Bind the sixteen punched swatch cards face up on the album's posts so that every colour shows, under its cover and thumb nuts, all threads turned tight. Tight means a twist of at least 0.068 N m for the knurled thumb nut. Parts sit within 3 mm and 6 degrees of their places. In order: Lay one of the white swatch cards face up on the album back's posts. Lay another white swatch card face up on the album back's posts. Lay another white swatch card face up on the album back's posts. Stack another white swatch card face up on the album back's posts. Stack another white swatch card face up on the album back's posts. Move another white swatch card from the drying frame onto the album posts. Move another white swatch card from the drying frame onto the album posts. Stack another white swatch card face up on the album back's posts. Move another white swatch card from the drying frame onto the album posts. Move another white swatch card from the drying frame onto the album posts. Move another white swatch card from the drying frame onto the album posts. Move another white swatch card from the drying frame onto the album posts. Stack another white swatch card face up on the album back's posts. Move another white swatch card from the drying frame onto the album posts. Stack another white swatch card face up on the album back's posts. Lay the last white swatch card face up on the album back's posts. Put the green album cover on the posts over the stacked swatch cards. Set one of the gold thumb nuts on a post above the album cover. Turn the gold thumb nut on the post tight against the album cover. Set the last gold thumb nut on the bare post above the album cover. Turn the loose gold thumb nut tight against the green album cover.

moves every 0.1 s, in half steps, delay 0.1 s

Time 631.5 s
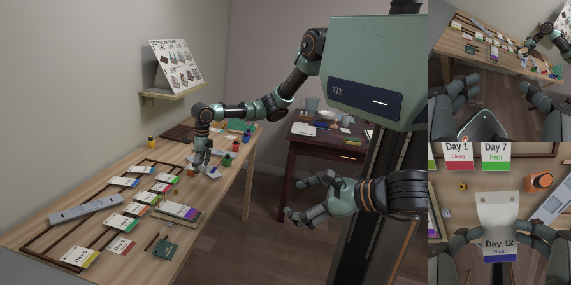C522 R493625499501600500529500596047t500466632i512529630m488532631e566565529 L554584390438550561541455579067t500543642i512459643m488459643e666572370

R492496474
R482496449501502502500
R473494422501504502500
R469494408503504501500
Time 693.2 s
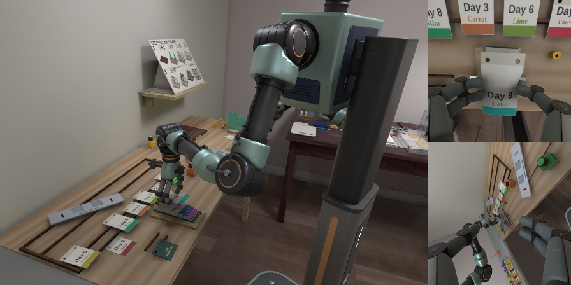C522 R547584527420550467550586509067t500457642i512541643m488541643e657573502 L471631454503600497537501593048t500534632i512469630m488469630e521573395

L502504500500500498500
L500500500
L500500502500500498500
L502500502
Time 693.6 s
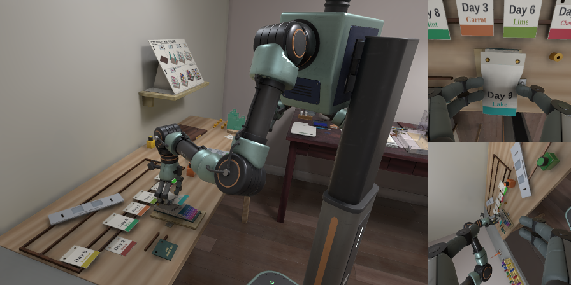C522 R547584527420550467550586509067t500457642i512541643m488541643e657573502 L470632454504600497537501593047t500534632i512469630m488469630e520573396

L504498499
L504498497
L501498496
L499500496498500498500
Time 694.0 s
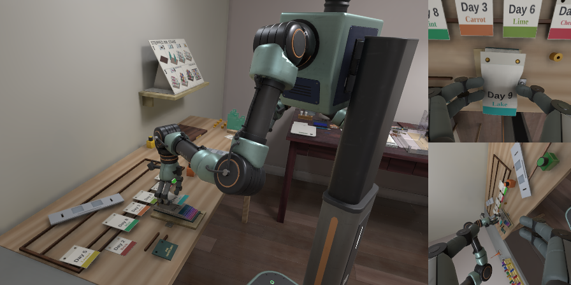C522 R547584527420550467550586509067t500457642i512541643m488541643e657573502 L471632454505600497537501593047t500534632i512469630m488469630e520573396

L500502498
L502502502
hold
hold
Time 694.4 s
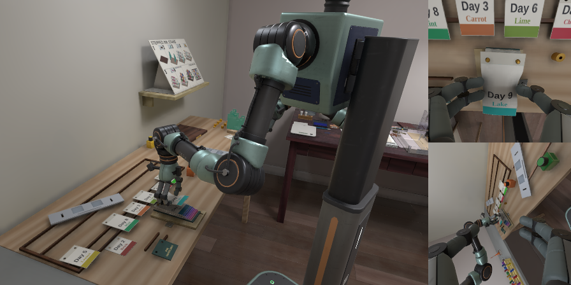C522 R547584527420550467550586509067t500457642i512541643m488541643e657573502 L470633454506600496537502593047t500534632i512469630m488469630e520573397

hold
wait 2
L502504500503500506500
L502510498504500512500
L502512498
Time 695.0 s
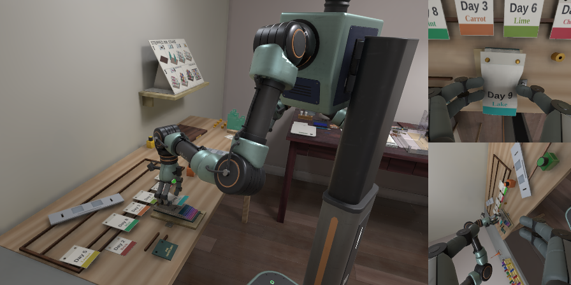C522 R547584527420550467550586509067t500457642i512541643m488541643e657573502 L470634454503600497537502593047t500534632i512469630m488469630e522573396

L500512500
L500514500
L502514498
L502512498
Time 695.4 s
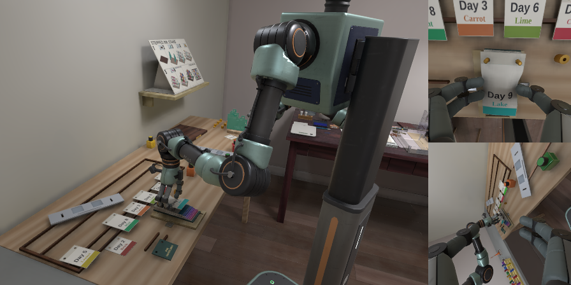C522 R547584527420550467550586509067t500457642i512541643m488541643e657573502 L470637454501600497537502593047t500534632i512469630m488469630e523574396

L502510498
Lt500499500i500501500m500501500
L502496500t500501501i500499500m500499500
L502490500502500500500t500503504i500497503m500498503
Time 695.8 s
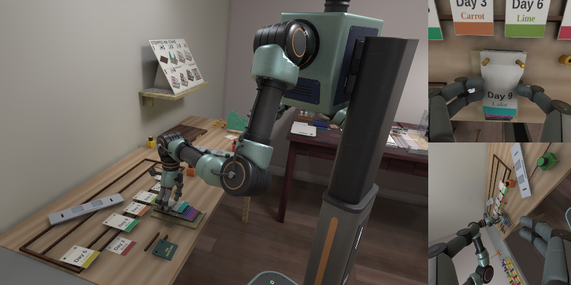C522 R547584527420550467550586509067t500457642i512541643m488541643e657573502 L470638453501600498537502593048t500534632i512469630m488469630e524574397

L502486502t500504505i500496505m500496505
L502486502502500502500t500505506i500495506m500495506
L502486502502500502500t500505507i500496509m500495509
L502490500i500496507m500496507
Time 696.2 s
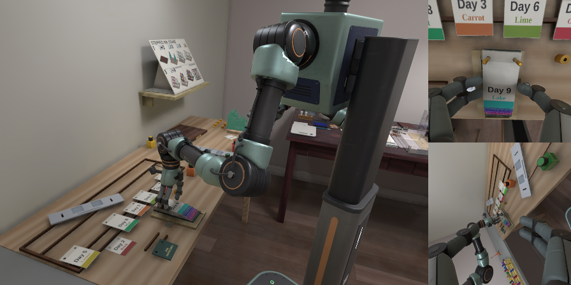C522 R547584527420550467550586509067t500457642i512541643m488541643e657573502 L471636454500600499537501593058t500539639i512464636m488464636e523573395

L502494500502502500500t500501502i500496505m500496505
Lt500501500
L500498500500500500500t500500499
hold
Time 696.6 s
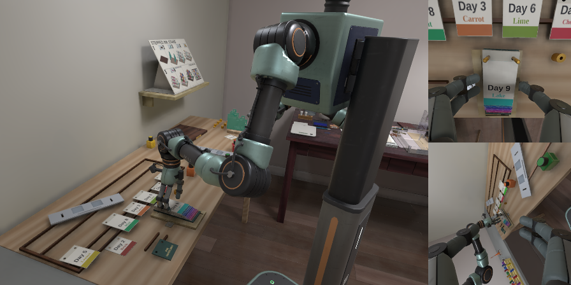C522 R547584527420550467550586509067t500457642i512541643m488541643e657573502 L471635454500600500538500593066t500542642i512459642m488459643e523573394

Lt500501500
L502494500t500498498i500505495m500505495
L495468497t500496495i500503498m500503498
L482444491500498500500t500492498i500505500m500505500
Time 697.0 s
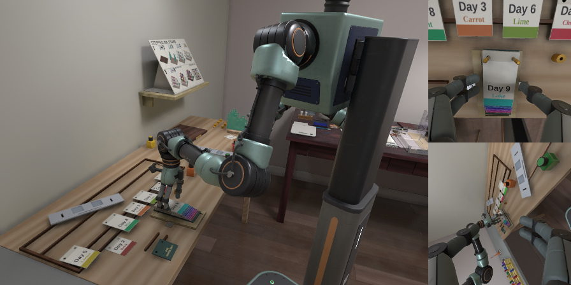C522 R547584527420550467550586509067t500457642i512541643m488541643e657573502 L471634454500600500537500593062t500541641i512462640m488462640e522572394

L454440475t500500499i500501497m500501497
L425452461500498500500t500498498i500501499m500501499
L407474452502498500500t500492499i500507498m500507498
L398490447502496500500t500502499i500500498m500500498
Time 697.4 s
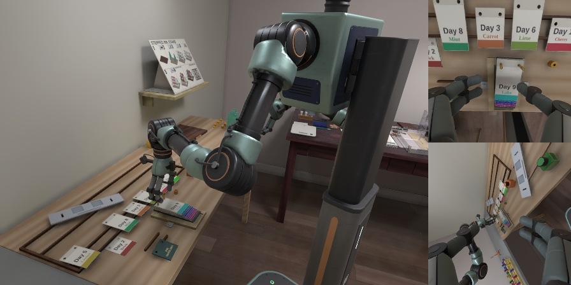C522 R547584527420550467550586509067t500457642i512541643m488541643e657573502 L459624448500600500536500593055t500536638i512464639m488464639e507562385

L398502447t500501500i500500499m500500499
L403510451500498500500t500495498i500504499m500504499
L421534460500498500500t500501499i500499500m500499500
L442556469t500503498i500497499m500497499
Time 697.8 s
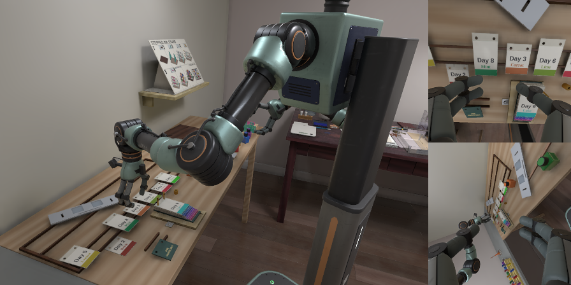C522 R547584527420550467550586509067t500457642i512541643m488541643e657573502 L438625438501600501534499594048t500532637i512467637m488467637e497557387

L471560484i500496499m500496499
L491550495498500502500
L502528500
L504508499
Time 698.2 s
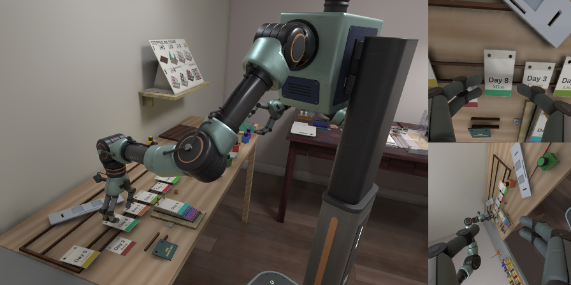C522 R546584527420550467550586509067t500457642i512541643m488541643e657573502 L432637435501600500534499594056t500537635i512464637m488464637e498561394

hold
hold
hold
hold
hold
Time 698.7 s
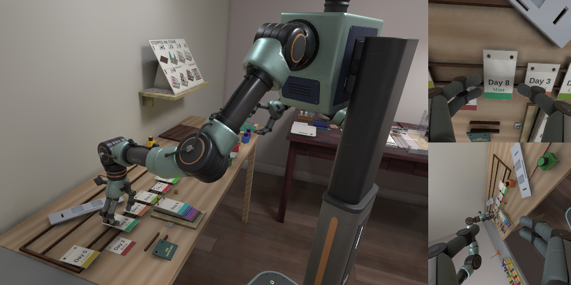C522 R547584527420550467550586509067t500457642i512541643m488541643e657573502 L432637435501600500534500594056t500537635i512464636m488464637e498561393

hold
L506508497
L508520497500500502500
L506524497
L504520499
L502516500
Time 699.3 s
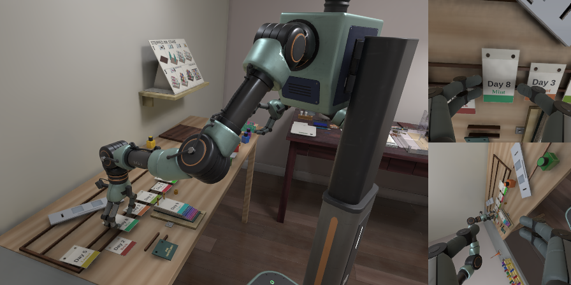C522 R547584527420550467550586509067t500457642i512541643m488541643e657573502 L433641434500600500534500594056t500537635i512464636m488464637e499563395

L502510500
hold
L500504500500500500500
hold
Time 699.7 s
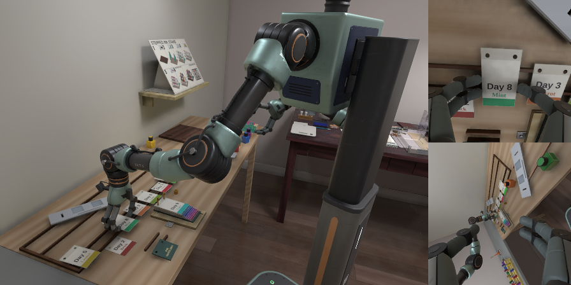C522 R547584527420550467550586509067t500457642i512541643m488541643e657573502 L433643434500600500534500594056t500537635i512464636m488464635e499563396

Lt500495495i500505494m500505496
hold
L502502502i500504495
Lt500500502i500500502m500500501
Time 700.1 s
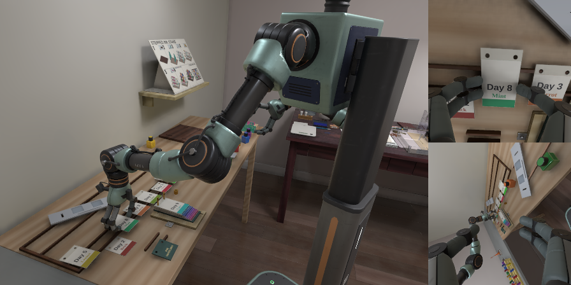C522 R547584527420550467550586509067t500457642i512541643m488541643e657573502 L433644434500600500534500594049t500534631i512468632m488468632e499564396

hold
Lt500499500i500500501m500501500
L502498500
L502494500
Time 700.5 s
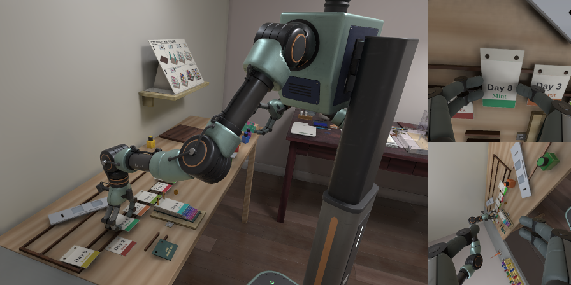C522 R547584527420550467550586509067t500457642i512541643m488541643e657573502 L433644434500600500534500594050t500535633i512467633m488467632e499564396

L502486500
L502474500i500501499
L502458500t500499499
L502440500m500501499
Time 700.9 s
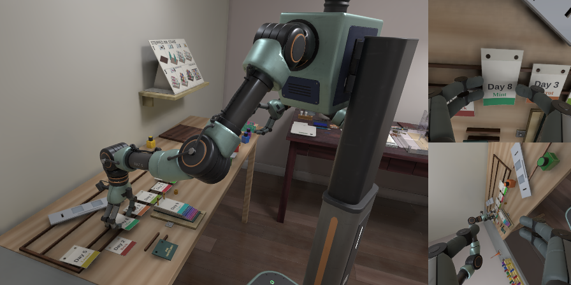C522 R546584527420550467550586509067t500457642i512541643m488541643e657573502 L433640434500600500534500594047t500533631i512468632m488468632e499562393

L502432500
L502432500t500501500i500499500m500499500
L502446498t500499499i500501499m500500499
L502472500t500501500i500499500m500502499
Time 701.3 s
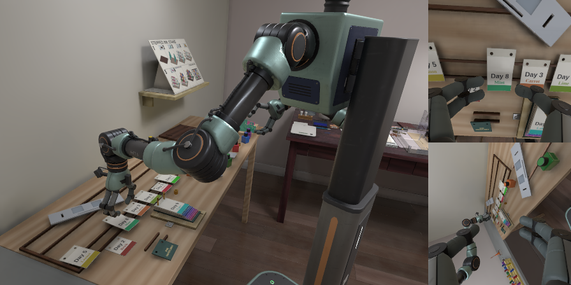C522 R547584527420550467550586509067t500457642i512541643m488541643e657573502 L433627434500600500534500594047t500533631i512468632m488469631e496556387

Lt500499500i500501500m500503499
hold
L502498500
hold
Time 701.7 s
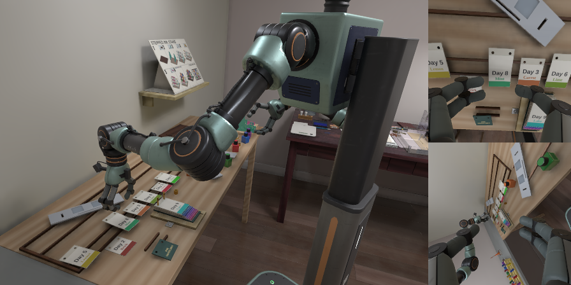C522 R547584527420550467550586509067t500457642i512541643m488541643e657573502 L433625434500600500534500594044t500532630i512469632m488471630e496555387

L502498500t500500499i500500499
L502518500t500500501i500499500m500499501
L502544500t500503503i500497503m500496504
L504556499t500505505i500495505m500493506
L502548502
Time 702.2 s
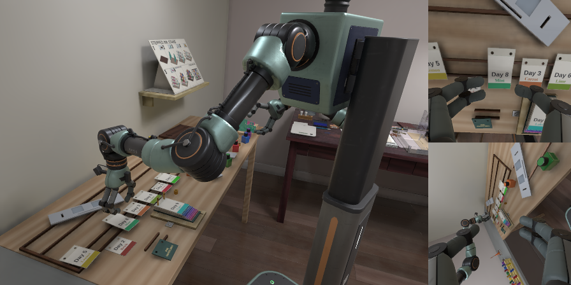C522 R547584527420550467550586509067t500457642i512541643m488541643e657573502 L433631434500600500534500594048t500533632i512467633m488469633e497559390

L502528500m500496502
L502510500i500499501
hold
hold
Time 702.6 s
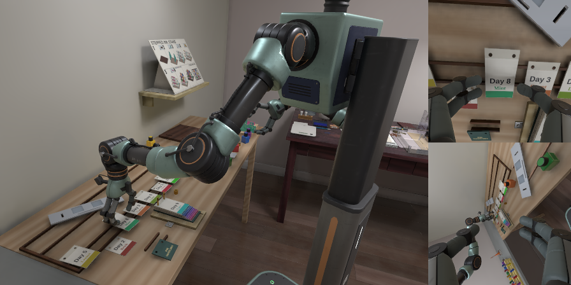C522 R547584527420550467550586509067t500457642i512541643m488541643e657573502 L433637434500600500534500594056t500537635i512464636m488464636e498561392

Lt500501500
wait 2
L502508502494502511500
L503518504489502520500
L505524503493502517500
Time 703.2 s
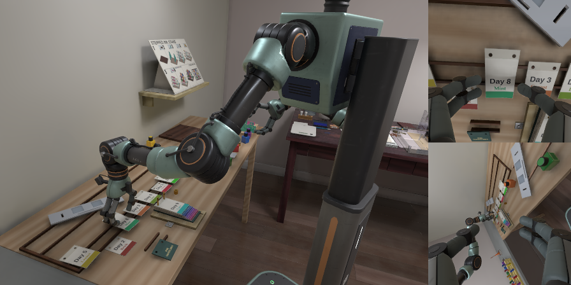C522 R546584527420550467550586509067t500457642i512541643m488541643e657573502 L433638435495600497534504594057t500537635i512463636m488464636e501563393

L504520501
L502516500
L500510500
hold
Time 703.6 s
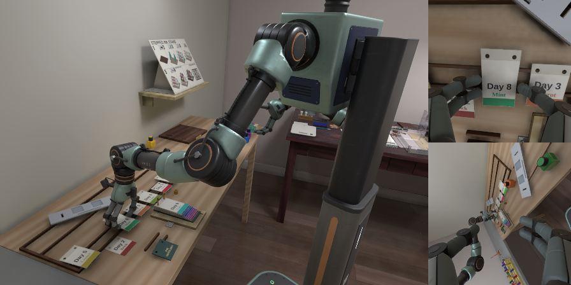C522 R547584527420550467550586509067t500457642i512541643m488541643e657573502 L433643435490599495534508594057t500538635i512463636m488464636e503565394

L502500500
Lt500498498i500504495m500505495
Lt500495494i500505494
Li500505496m500505496
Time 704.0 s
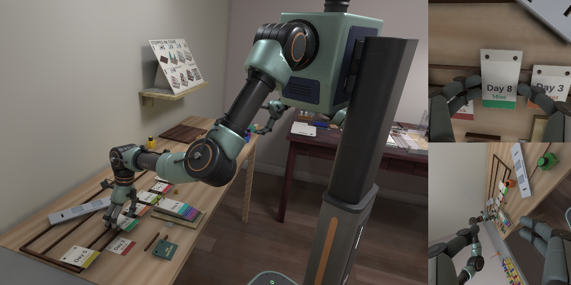C522 R547584527420550467550586509067t500457642i512541643m488541643e657573502 L433643435490599495534508594053t500536634i512466634m488466633e503565395

Li500503498m500499500
Lt500500502i500501500m500500501
Lt500501505m500501500
Lt500500503i500502498m500502498
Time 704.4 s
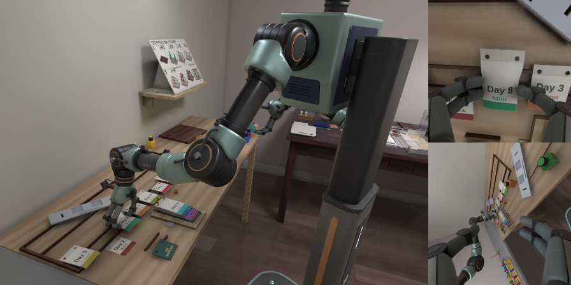C522 R547584527420550467550586509067t500457642i512541643m488541643e657573502 L433643435490599495534508594050t500535633i512468632m488468632e503565395

Lt500498500i500502499m500502498
L502496500i500502499
L502494500t500497498i500502500m500502500
L502490500
